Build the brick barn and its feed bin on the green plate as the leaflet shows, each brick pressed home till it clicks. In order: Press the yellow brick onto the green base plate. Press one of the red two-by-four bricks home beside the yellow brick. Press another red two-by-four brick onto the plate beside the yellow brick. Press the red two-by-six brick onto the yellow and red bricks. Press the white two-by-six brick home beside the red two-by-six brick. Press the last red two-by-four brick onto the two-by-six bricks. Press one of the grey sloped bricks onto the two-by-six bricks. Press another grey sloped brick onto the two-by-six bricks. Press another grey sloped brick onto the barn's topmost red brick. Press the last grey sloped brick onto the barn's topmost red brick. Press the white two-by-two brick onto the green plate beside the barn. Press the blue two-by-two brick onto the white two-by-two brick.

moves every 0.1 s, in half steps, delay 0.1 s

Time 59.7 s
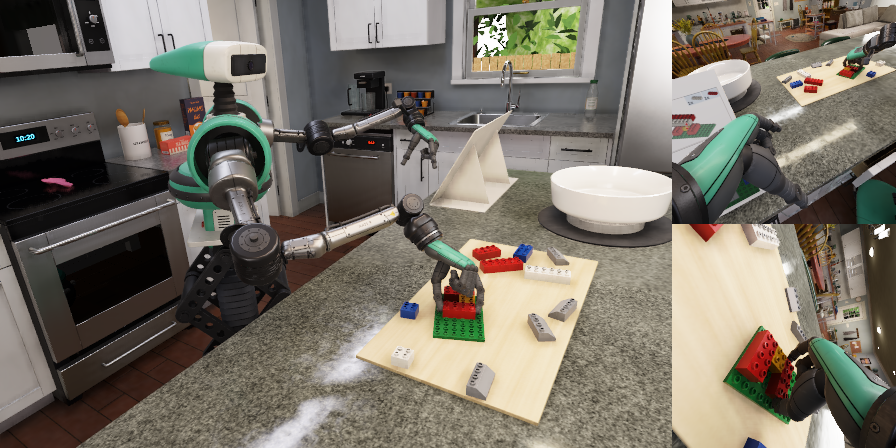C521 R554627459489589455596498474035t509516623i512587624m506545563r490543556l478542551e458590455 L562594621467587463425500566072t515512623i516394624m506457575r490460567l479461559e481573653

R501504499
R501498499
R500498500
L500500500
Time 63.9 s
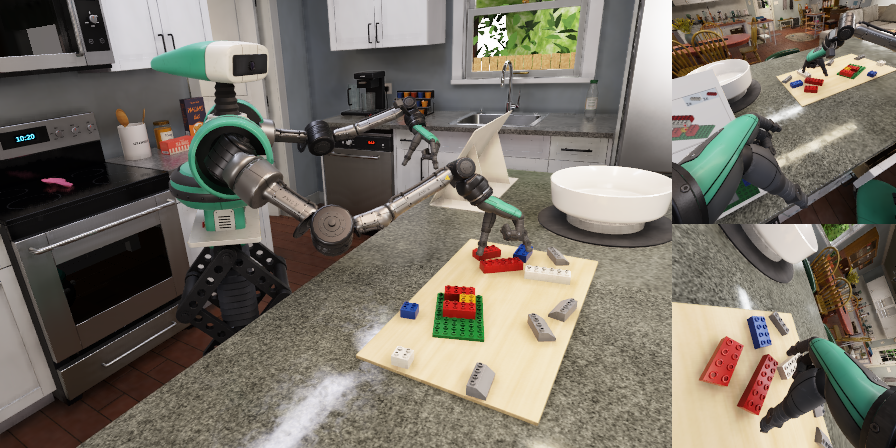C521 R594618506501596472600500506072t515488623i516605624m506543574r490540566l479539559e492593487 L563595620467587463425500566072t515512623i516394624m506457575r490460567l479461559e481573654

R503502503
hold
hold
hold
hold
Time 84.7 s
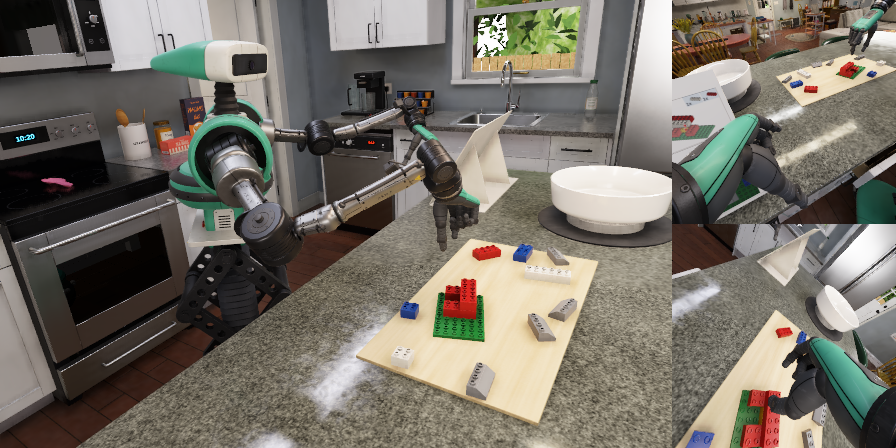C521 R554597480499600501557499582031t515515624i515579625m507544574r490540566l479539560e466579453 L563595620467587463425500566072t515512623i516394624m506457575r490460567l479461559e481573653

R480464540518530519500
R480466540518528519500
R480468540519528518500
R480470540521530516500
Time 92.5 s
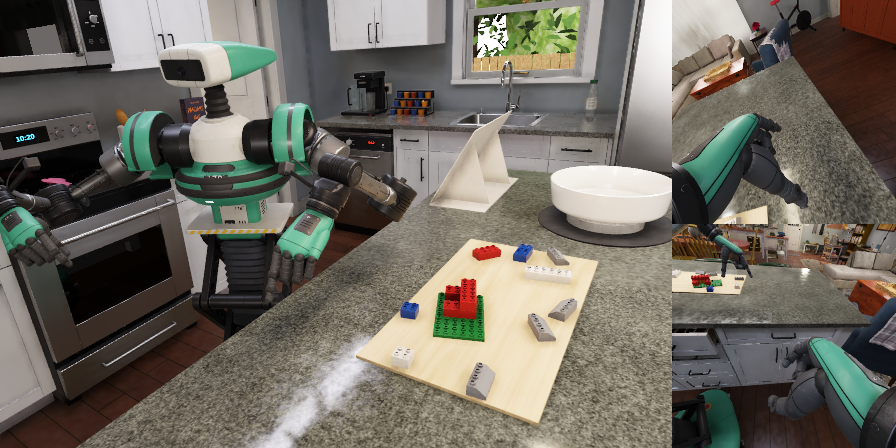C521 R353594475541587528556500417031t515515624i515579625m507544574r490540566l479539560e302588555 L475597439478597511545500589072t515512623i516394624m506457575r490460567l479461559e529587521

R508506500 L600508541498468483500
L598508540498468483500e537484581
R500500500 L598510540498468483500e512520568
L602514542498466483500
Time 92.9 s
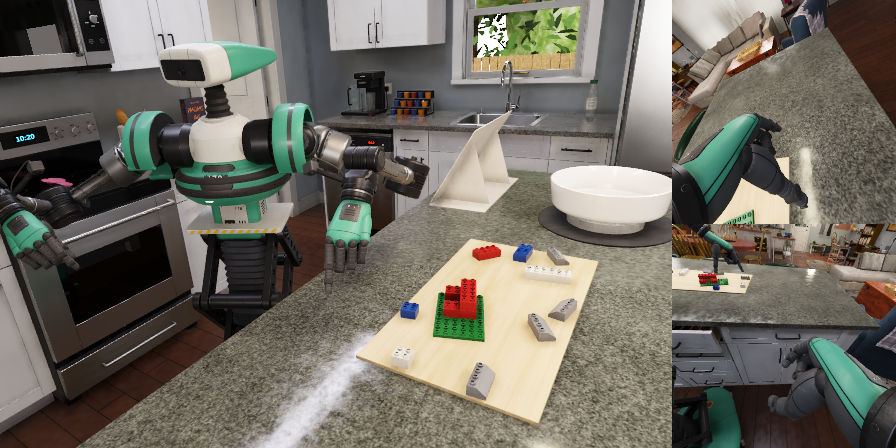C521 R355595475540587529559500419031t515515624i515579625m507544574r490540566l479539560e303589554 L497599448488599504522499598072t515512623i516394624m506457575r490460567l479461559e541581539

L606514541498466483500
L606516541499466484500
L605516539502466485500
L603518541505466482500
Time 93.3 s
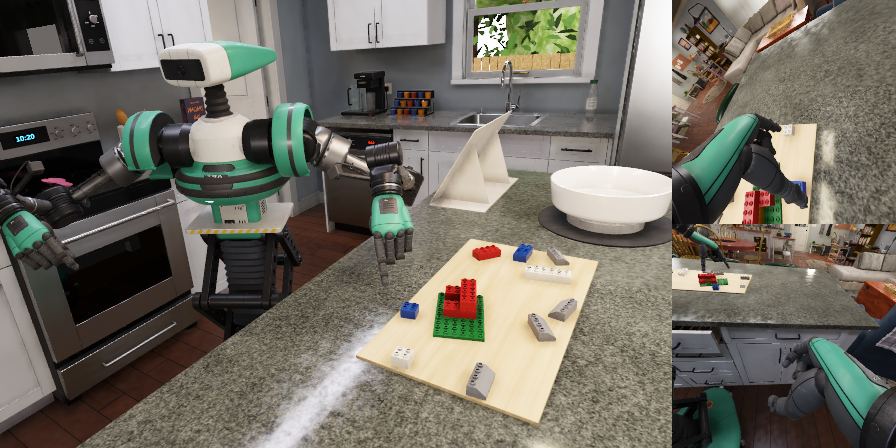C521 R355595475540587529559500419031t515515624i515579625m507544574r490540566l479539560e303589554 L517601455498600500500500600072t515512623i516394624m506457575r490460567l479461559e539590552

R500500500 L603520541506464483500
L603520538508464485500
L603522538508466485500
L605522539508466485500
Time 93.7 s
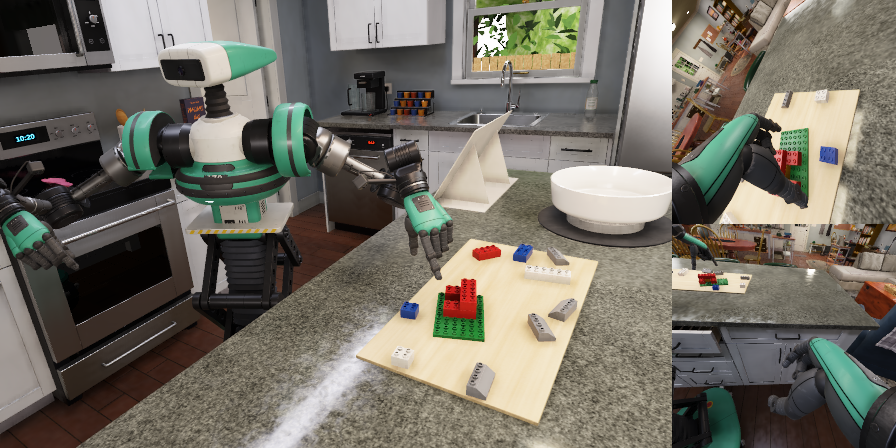C521 R355595475540587529559500419031t515515624i515579625m507544574r490540566l479539560e303589554 L539604463509600503475499597072t515512623i515394624m506457575r490460567l479461559e537594560

L605522539506466483500e499500523
L605524539508464485500e502496520
L605524539509464486500
L603524538512466486500
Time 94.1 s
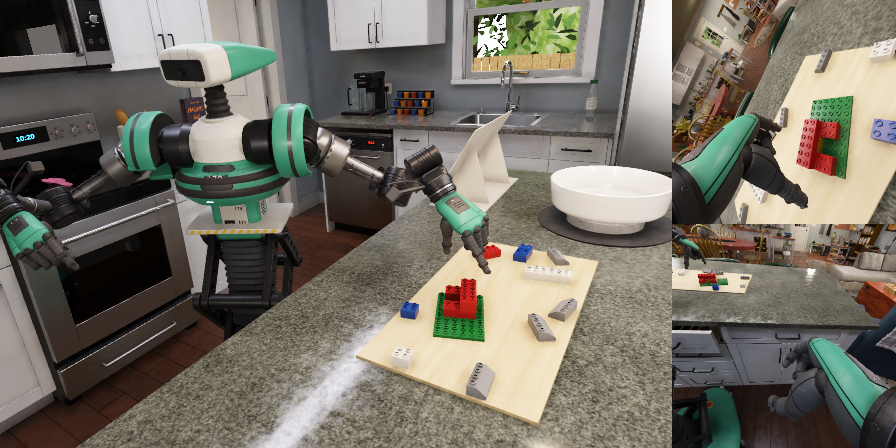C521 R355595475540587529559500419031t515515624i515579625m507544574r490540566l479539560e303590554 L564608472520597512449499586072t515512623i515394624m506457575r490460567l479461559e537594565

L605526536512466486500
L603528538513466488500
L603530538515466489500
L602530536513466491500e515474484
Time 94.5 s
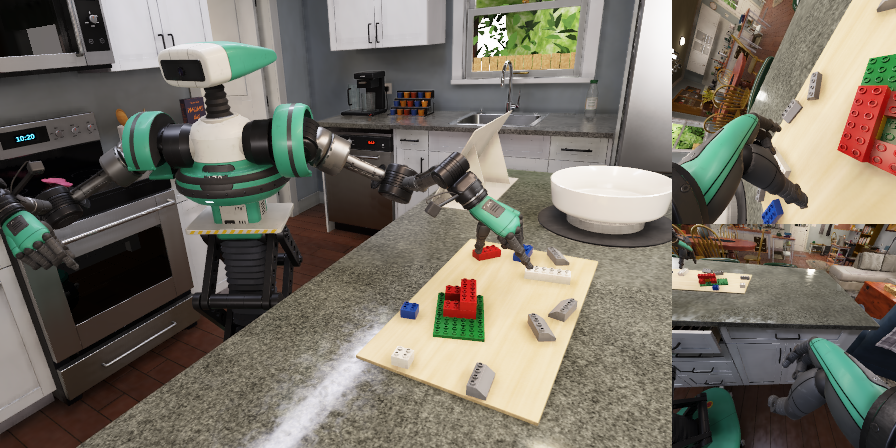C521 R355595475540587529559500419031t515515624i515579625m507544574r490540566l479539560e303590554 L586613481524594526429499571072t515512623i515394624m506457575r490460567l479461559e538592564

L601528535513466491500
L595528535512468489500
L580524530510474490500
L561520525509480495500
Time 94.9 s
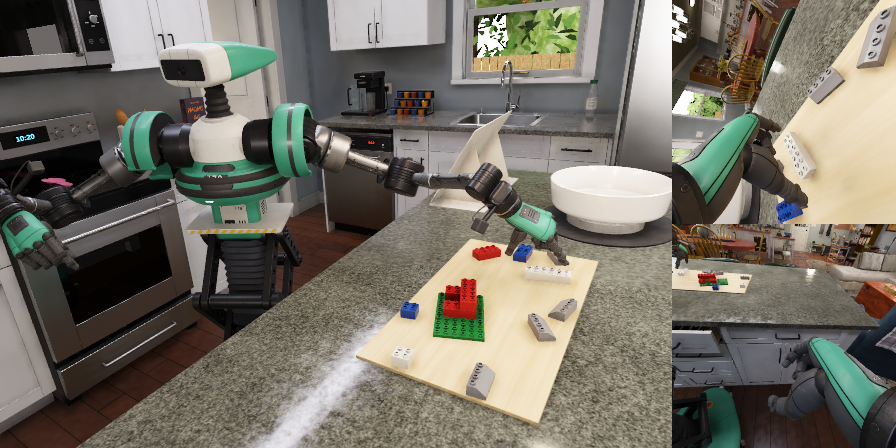C521 R355595475540587529559500419031t515515624i515579625m507544574r490540566l479539560e303589554 L607617488523589539415499552072t515512623i515394624m506457575r490460567l479461559e542586560

L545516519507484496500
L529512514504490496500
L515506508
L506504503500498500500
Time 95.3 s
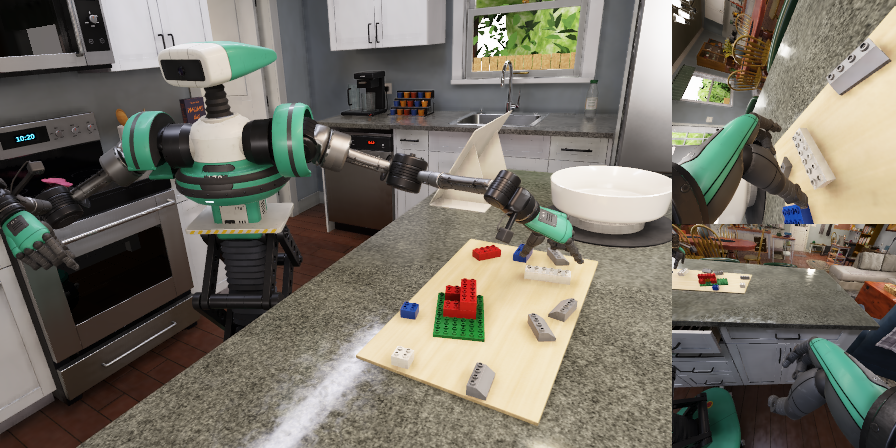C521 R355595475540587529559500419031t515515624i515579625m507544574r490540566l479539560e303589554 L616620491522587545410500544072t515512623i515394624m506457575r490460567l479461559e543582555

hold
hold
hold
L493512495
L486524491501498499500
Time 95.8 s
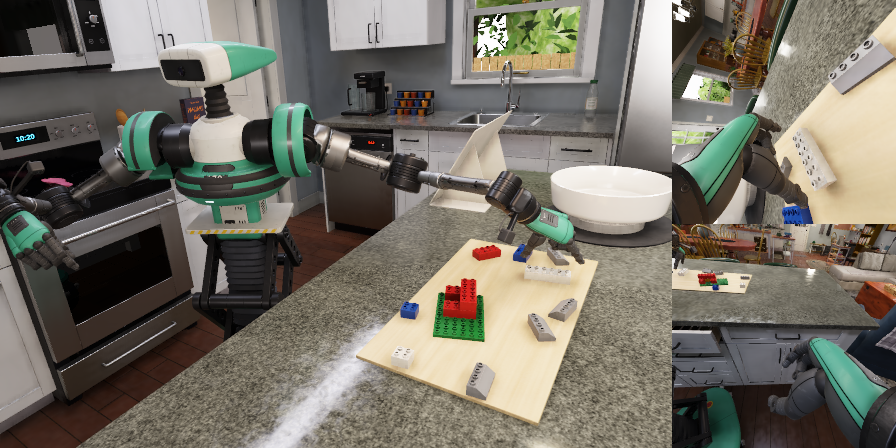C521 R355595475540587529559500419031t515515624i515579625m507544574r490540566l479539560e303589554 L616620491521587545410500543072t515512623i515394624m506457575r490460567l479461559e543582555

L488532492
L495534494500500500500
L499534499
L500528500e500500500
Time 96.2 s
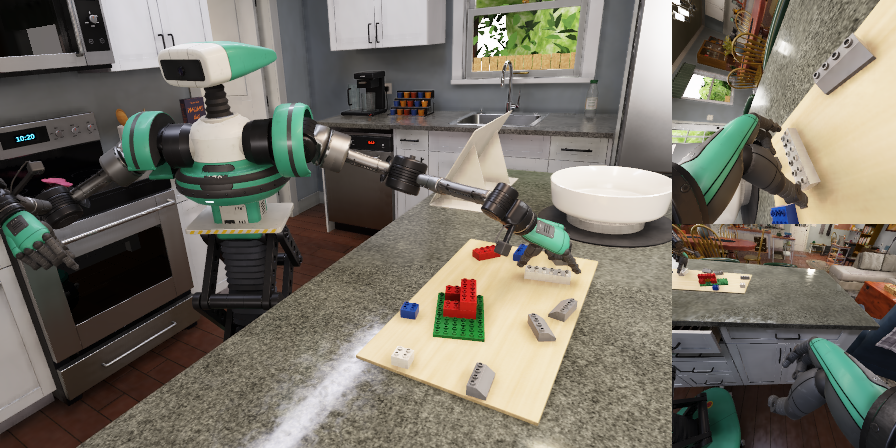C521 R355595475540587529559500419031t515515624i515579625m507544574r490540566l479539560e303589554 L614626490522586546409500542072t515512623i515394624m506457575r490460567l479461559e543584554

L500522500
L501516501
hold
hold
